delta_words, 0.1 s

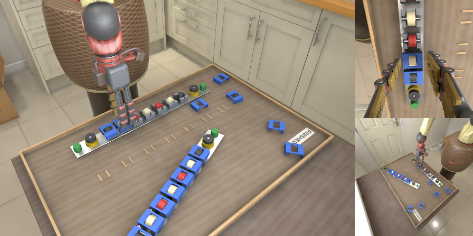R -171 532 601, 0 100 0, 61 0 -79, 53. Base. Camera 599, -1 67 74, 100 2 0

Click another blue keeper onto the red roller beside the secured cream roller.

R right 24 up 6 ccw 2 open 6 B500500500
